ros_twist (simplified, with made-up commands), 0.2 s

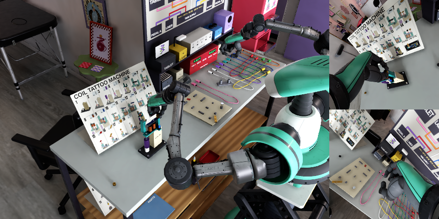R 476 -264 1199, 0 1 -100, 98 18 0, 5, tips 18 33 106, 18 62 108, 7 43 74, -10 40 66, -21 39 60. L 544 192 1084, 4 1 -100, -99 -16 -4, 0, tips 12 -36 126, 23 -54 124, 6 -44 72, -10 -40 65, -21 -40 58. Base. Camera -125 922 1950, 50 -58 -65, -76 -65 0

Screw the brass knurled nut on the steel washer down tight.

right_twist: {linear: {x: 0.000, y: 0.000, z: 0.000}, angular: {x: 0.00, y: 0.00, z: 0.00}}
right_gripper: {position: 0.005}
right_thumb: {thumb_x: 0.000, thumb_y: 0.000, thumb_z: 0.000}
right_index: {index_x: 0.000, index_y: 0.000, index_z: 0.000}
right_middle: {middle_x: 0.000, middle_y: 0.000, middle_z: 0.000}
right_ring: {ring_x: 0.000, ring_y: 0.000, ring_z: 0.000}
right_little: {little_x: 0.000, little_y: 0.000, little_z: 0.000}
left_twist: {linear: {x: 0.000, y: 0.000, z: 0.000}, angular: {x: 0.00, y: 0.00, z: 0.00}}
left_gripper: {position: 0.000}
left_thumb: {thumb_x: -0.020, thumb_y: 0.017, thumb_z: 0.006}
left_index: {index_x: 0.010, index_y: -0.019, index_z: 0.010}
left_middle: {middle_x: 0.000, middle_y: 0.000, middle_z: 0.000}
left_ring: {ring_x: 0.000, ring_y: 0.000, ring_z: 0.000}
left_little: {little_x: 0.000, little_y: 0.000, little_z: 0.000}
cmd_vel: {linear: {x: 0.000, y: 0.000}, angular: {z: 0.00}}
